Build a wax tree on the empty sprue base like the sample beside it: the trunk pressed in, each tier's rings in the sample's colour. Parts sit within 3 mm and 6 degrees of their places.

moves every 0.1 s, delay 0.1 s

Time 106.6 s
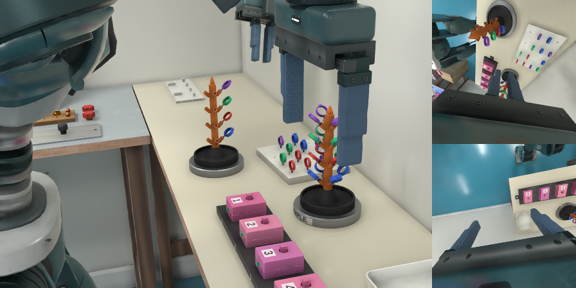C522 R522549375500600501473500596110e475502317 L521569537489591459592525531016e453525568

B502479499
B501483499
B501487499
B501490499
B501494499
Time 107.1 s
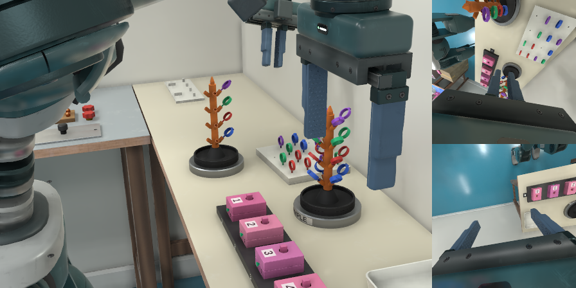C522 R526549364500600501473499596110e478502307 L526569526489591460592525531016e458525558

hold
hold
hold
hold
hold
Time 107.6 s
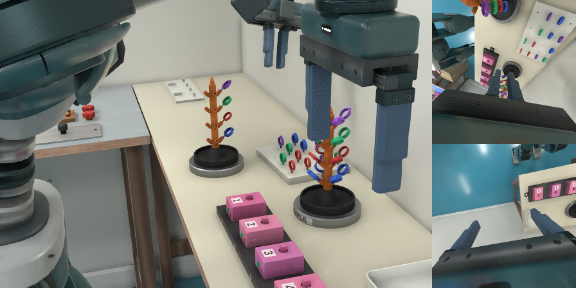C522 R526549363500600501473500596110e478502306 L526569525489591459592525530016e459525557

hold
hold
L502505504501500499504
L505512510502500498500
L510523518502500496500
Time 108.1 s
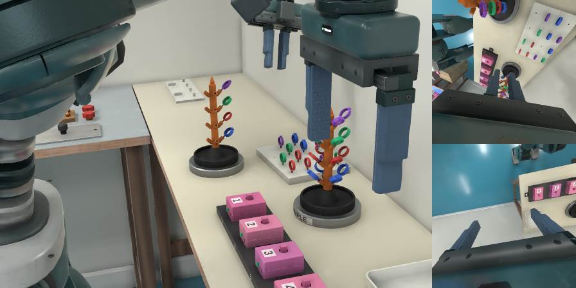C522 R526549363500600501473500596110e478502305 L527571526490591461592524531020e459525557

L513532525503501494500
L515537529504501494500
L516539530505501494500
L516540530505501494500
L516540529505500494500
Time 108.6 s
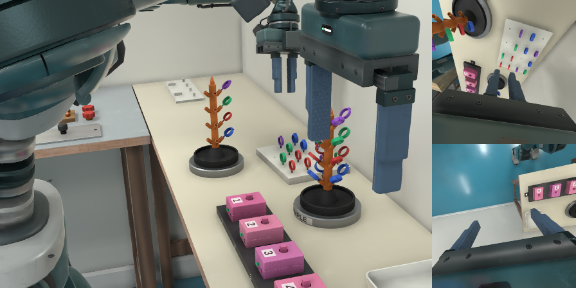C522 R526549363500600501473500596110e478502305 L534589540498594467594513530020e460531555

L515539527505500494500
L513536523504501494500
L510531518503501495500
L508525513503500497500
L506518508502499498500
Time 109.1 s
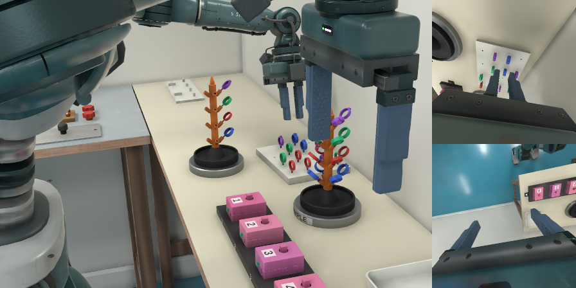C522 R526549363500600501473500596110e478502305 L540609553506596474596502529020e465538550

L503513503501500499500
L501506501501500499500
hold
hold
hold
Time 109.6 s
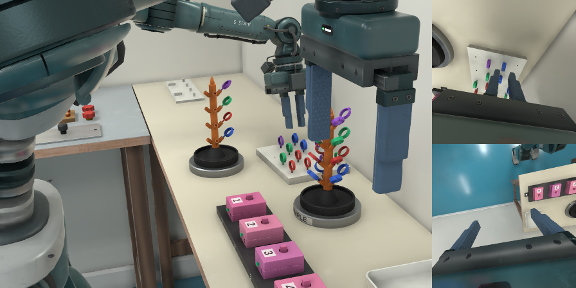C522 R526549363500600501473500596110e478502305 L541613554508597475595500530020e467541548

hold
L500509500500499500500
L499517499
L499519498501499501500
L500515498
L501510499500500500500
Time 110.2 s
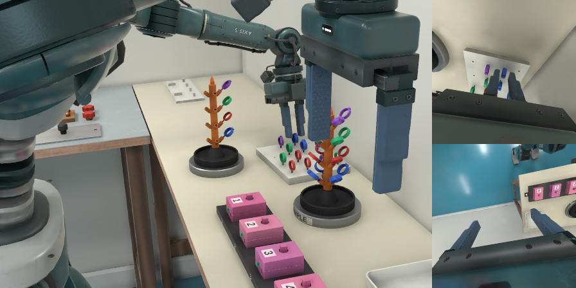C522 R526549363500600501473500596110e478502305 L541620554507597476595500531020e468543546

L500506499
L500503500
hold
hold
L500499499500500500487
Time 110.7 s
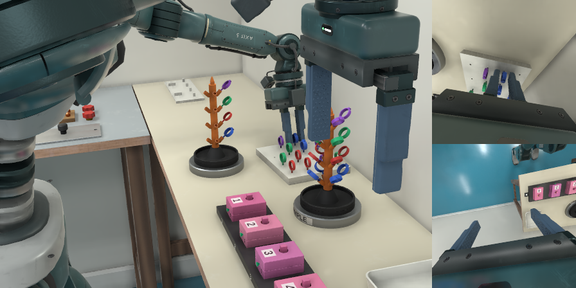C522 R526549363500600501473500596110e478502305 L541622554507597476595500531020e470545545

hold
hold
hold
L500500501500500500497
L500496501
L500491501500500500504
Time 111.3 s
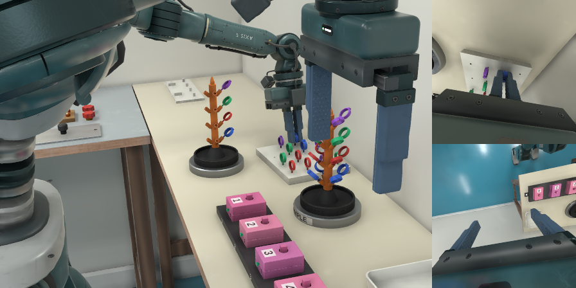C522 R526549363500600501473500596110e478502305 L541622553507597476595500531008e469545545

L500484500
L500477499
L501469493502503500500
L503463486505507501500
L504463476507511502500
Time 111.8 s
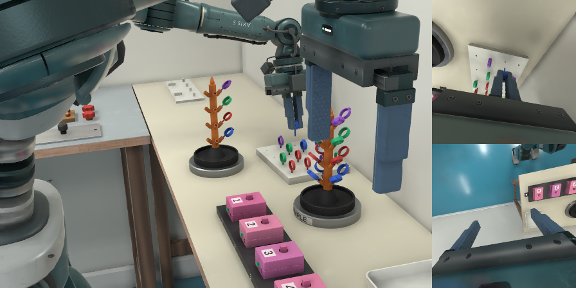C522 R526549363500600501473500596110e478502305 L541612553507597477596500530008e467540549

L504467468509514503500
L503474466510515503500
L502479468509515504500
L500484470509516504500
L497487472509516505500
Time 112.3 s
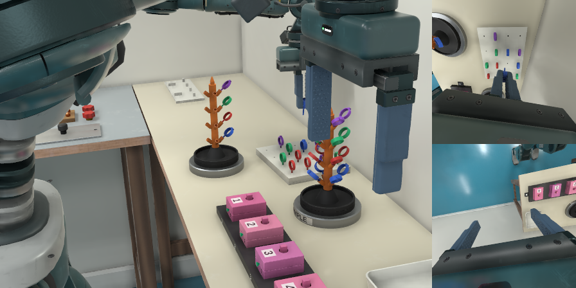C522 R526549363500600501473500596110e478502305 L544595537498600492600502505008e471531548

L495490475508515506500
L493492477508516506500
L491495480508516506500
L490496483508515507500
L488498484507515508500
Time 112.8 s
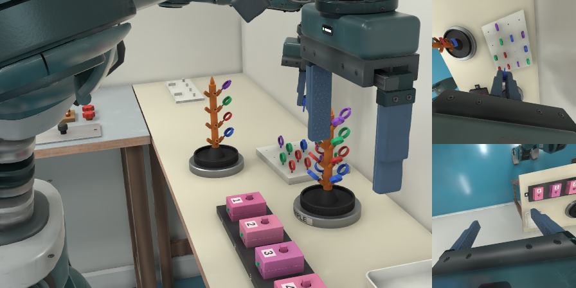C522 R526549363500600500473500596110e478502305 L541590523488599511596514476008e478527543

L487500486507515508500
L485501490507515509500
L483502492507515509500
L481503494506514510500e503496496
L479505496506514510500e504492496
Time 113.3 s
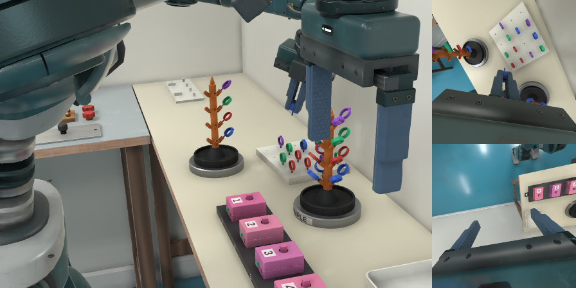C522 R526549363500600501473500596110e478502305 L534590516478593528582533453008e482526538

L478507499506514511500e504492496
L476507501506514511500e502490498
L474508504505513512500e502487498
L473510506505513512500e503487497
L471512510505512513500e502494499
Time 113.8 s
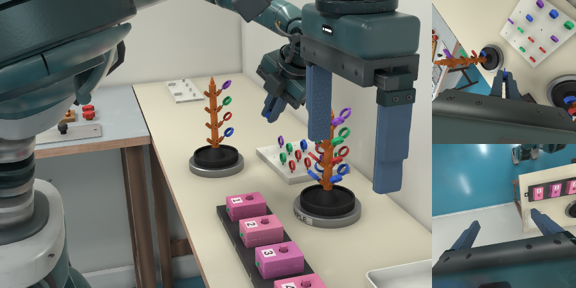C522 R526549363500600501473500596110e478502305 L521593516469584545558554438008e484521536

L469513512504512513500
L469514515504511513500
L470515517504510512500
L474513516503508511500
L479512515502507509500
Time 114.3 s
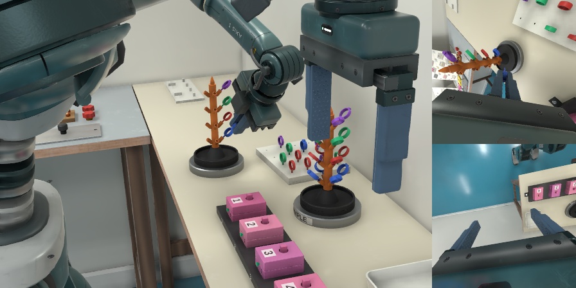C522 R526549363500600501473500596110e478502306 L504600522462572558528569433008e482522538

L486509512502505506500
L492507508501503504500
L496504504
hold
hold
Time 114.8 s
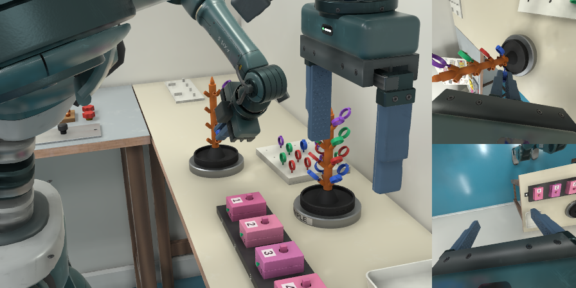C522 R526549363500600501473500596110e478502306 L497605527460566563515573433008e480524540

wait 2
L499501502
L498504503501499500500
L498505504
L499504504
hold
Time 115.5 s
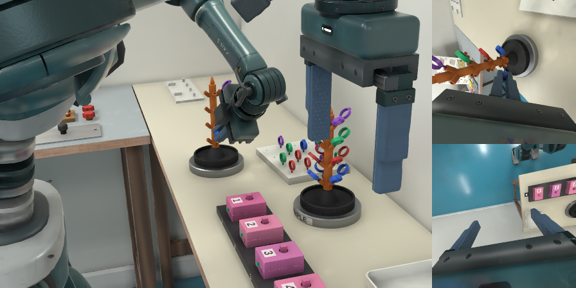C522 R526549363500600501473500596110e478502306 L496606529459566563515573434008e480525540

hold
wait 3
L500501501
L500503502499500500500
L499504503
L499504503
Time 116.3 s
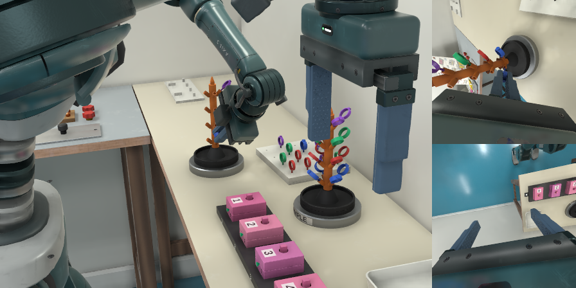C522 R526549363500600501473500596110e478502306 L496607530459566563515573433008e480525541

L499504504
L499504504
L499504503
L499503503
hold
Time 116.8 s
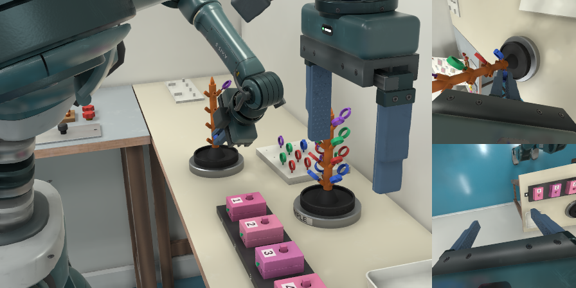C522 R526549363500600501473500596110e478502306 L495609531459566563515573433008e479526541

hold
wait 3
L500500500500500500510
hold
hold
hold
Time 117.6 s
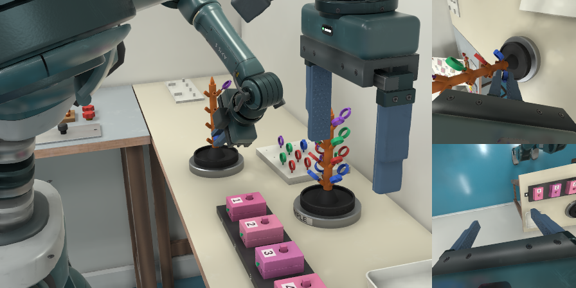C522 R526549363500600501473500596110e478502306 L495610532459566563515573433016e479526542

L500499499
L501496496
L502491492
L503486487
L504486486500498498503
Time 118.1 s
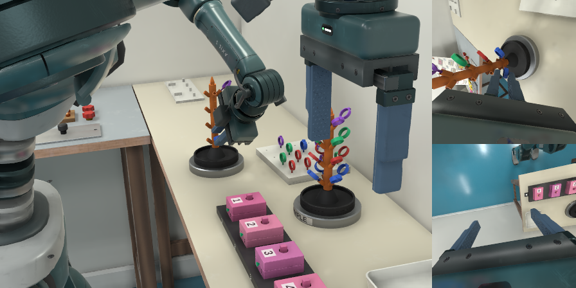C522 R526549363500600501473500596110e478502306 L496607529459566563515573433018e479526541

L506491489499496494500
L508496493497493490500
L510499495496490488500
L512499496496488487500
L513500496496488487500
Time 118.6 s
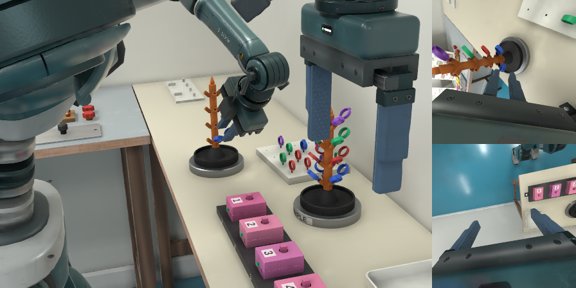C522 R526549363500600501473500596110e478502306 L500603525463575555535566434021e479523542

L513500496495488487500
L512501497495487487500
L512501497495487488500
L513501497495487489500
L513501496494487489500
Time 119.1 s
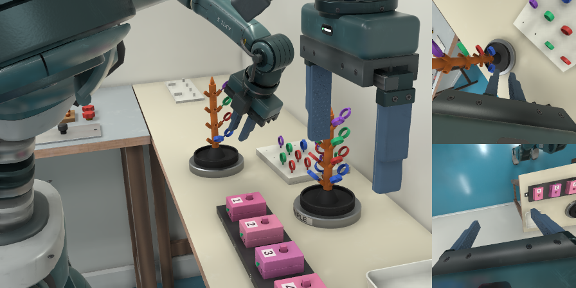C522 R526549363500600501473500596110e478502306 L507603523471587540564549441021e474522546

L513502497494486489500
L513502497494486490500
L513502497494486491500
L513502496493486491500
L513503497493485491500
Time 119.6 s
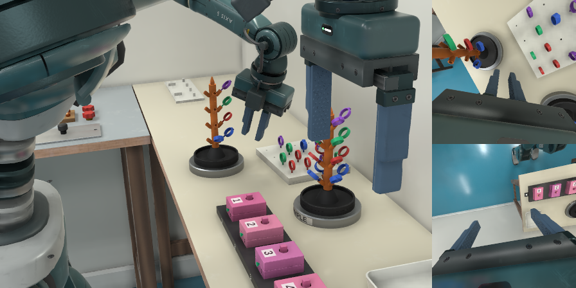C522 R526549363500600501473500596110e478502306 L515604521480595524586529458021e470523549

L513502497493485492500e495499504
L513502497493485493500e496500503
L513503497492485493500
L513504497492485493500
L513504497492485494500
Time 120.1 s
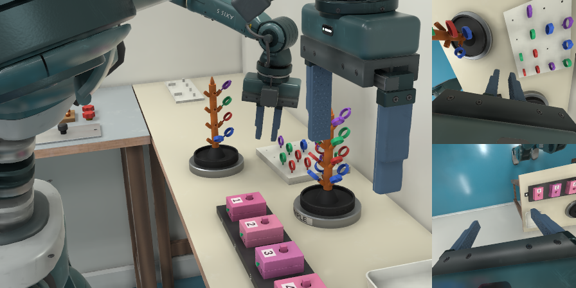C522 R526549363500600501473500596110e478502305 L522606520490599506598511482021e467524552

L513503497491485495500
L513505497491485495500
L513505496491485495500
L512506496491485496500
L512507497491486497500
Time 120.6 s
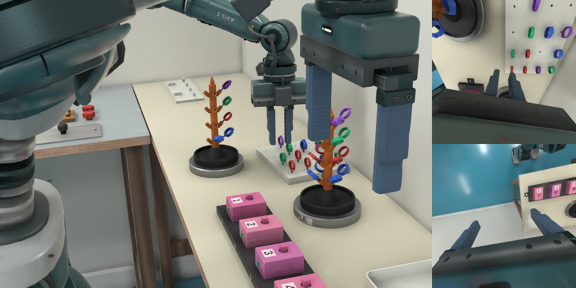C522 R526549363500600501473500596110e478502305 L529608518500599488599501510021e464528553

L510509498492488498500
L508509498493490498500
L505509497495492499500
L504508498497495499500
L502507498498498500500
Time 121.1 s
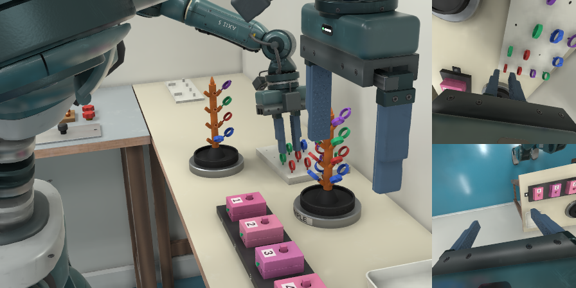C522 R526549363500600501473500596110e478502305 L533613517507597477595500530021e463533553

L501503499499499500500
hold
hold
hold
hold
L501507499
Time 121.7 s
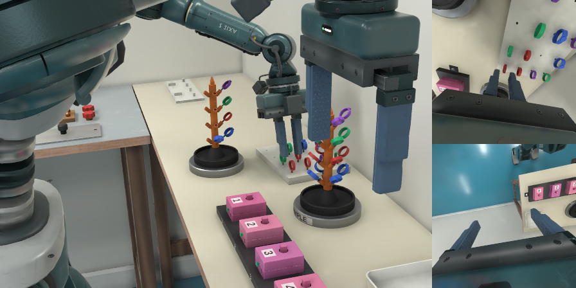C522 R526549363500600501473500596110e478502305 L534614517508597476595500531021e463534552

L501513498
L501515498
L501514499
L500510499
L500506499
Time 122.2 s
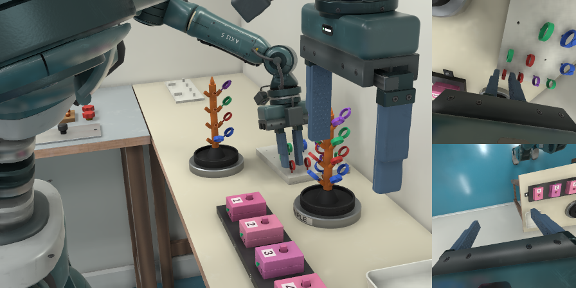C522 R526549363500600501473500596110e478502305 L534621516508597476595500531021e465537551

hold
L500501500
L500500500500500499479
hold
L500500500500500500500
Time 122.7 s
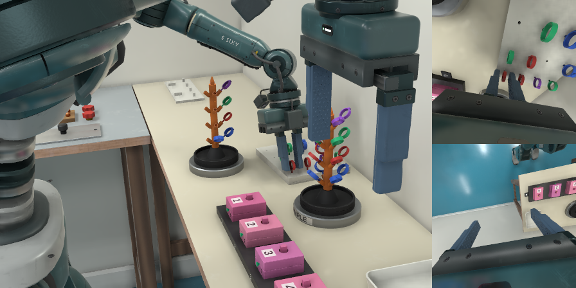C522 R526549363500600501473500596110e478502305 L534622516509597476595499531015e465538551

hold
hold
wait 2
L500496500
L500491500
L500484500
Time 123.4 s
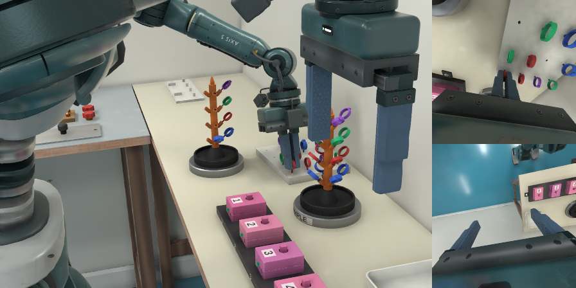C522 R526549363500600501473500596110e478502305 L534621516508597476595500531006e465537551

L499479500501501500500
L497481501503505501500
L494487502506509502500
L491491502508512502500
L488491503509514503500
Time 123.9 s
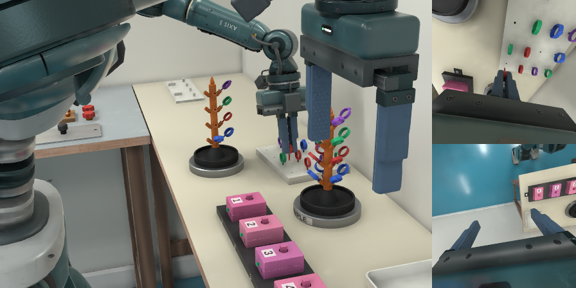C522 R526549363500600501473500596110e478502305 L533612516505598481598499522006e464532552

L487491504510515504500e504488499
L487492503510516504500e506487498
L487492503509516505500
L486492504509516505500
L486492503509516506500
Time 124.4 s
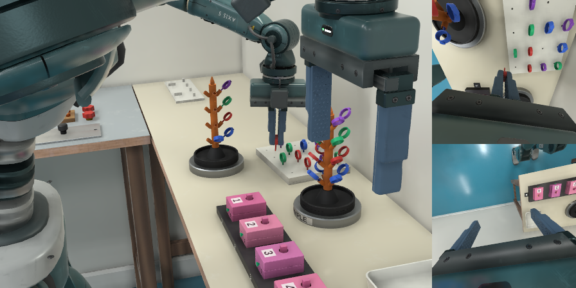C522 R526549363500600501473500596110e478503306 L525607518494600499600506493006e466527552

L486493503509515507500
L487493503508515507500
L486494503507515507500
L486493504507515508500
L487493504507515508500
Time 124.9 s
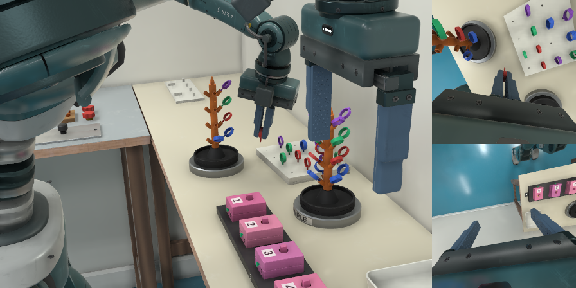C522 R526549363500600501473500596110e478502306 L518603519484597517592521466006e469523550

L487494504507515509500
L487493503507515510500
L486493504507515510500
L486494504506514511500
L487494504506513511500
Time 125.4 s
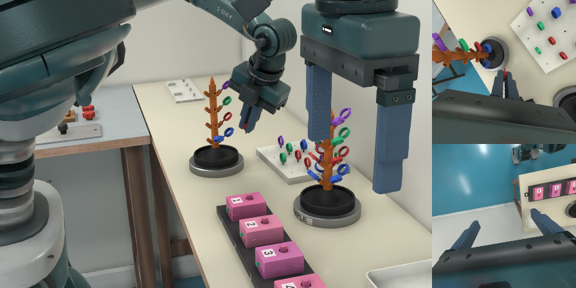C522 R526549363500600501473500596110e478502306 L510599521474590535573542446006e472520548

L487494504505513512500
L487494504505514512500
L486494504505513513500
L486494504505512513500
L487495505505512513500
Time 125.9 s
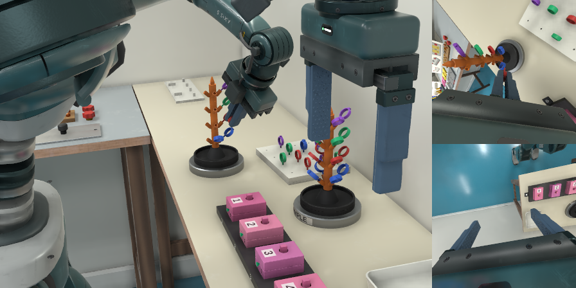C522 R526549363500600501473500596110e478502306 L503596523465579550545561435006e476519545

L488496505504511513500
L490497505504510512500e505498495
L492500506503507510500e504498496
L494502506502505508500
L496505507501503504500
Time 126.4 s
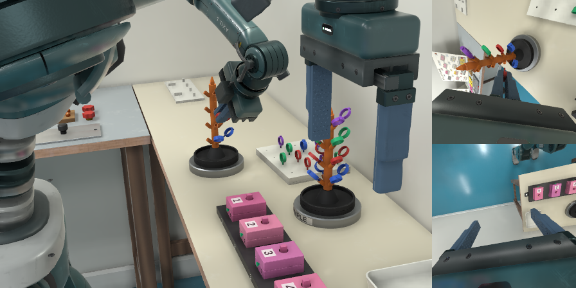C522 R526549363500600501473500596110e478502305 L497595526459567562519572434006e479519542

L498507508
L499506506
L499504503
hold
hold
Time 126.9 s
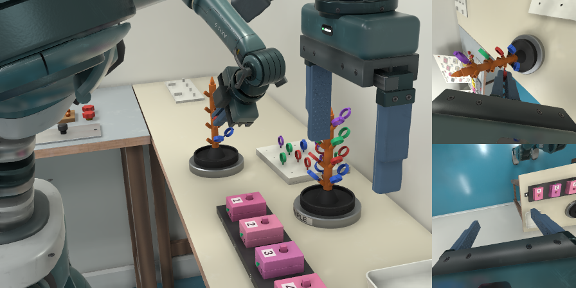C522 R526549363500600501473500596110e478502305 L496598529459566563516573434006e478520543

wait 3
L500501502
L500503503499501500500
L500504504
L499504504
L499504504
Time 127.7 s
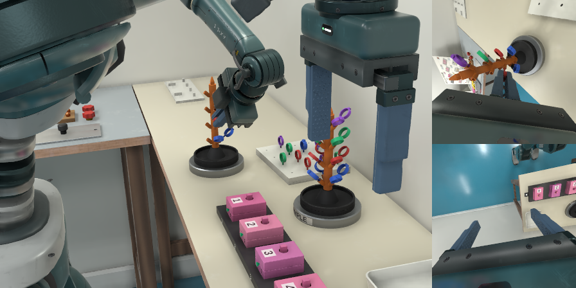C522 R526549363500600501473500596110e478502305 L496599530460567563515572433006e477520543

L499504504
L500504503
L500503503
hold
hold
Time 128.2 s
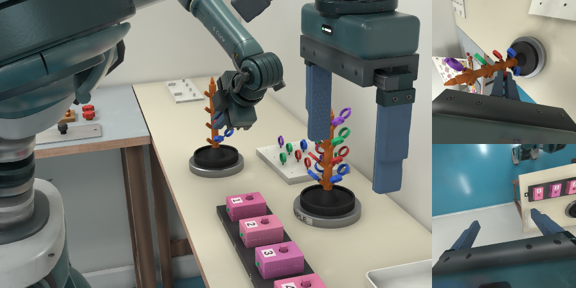C522 R526549363500600501473500596110e478502305 L496600532459567563515572433006e477521544

hold
hold
hold
L500500500500500500510
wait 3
L500499499
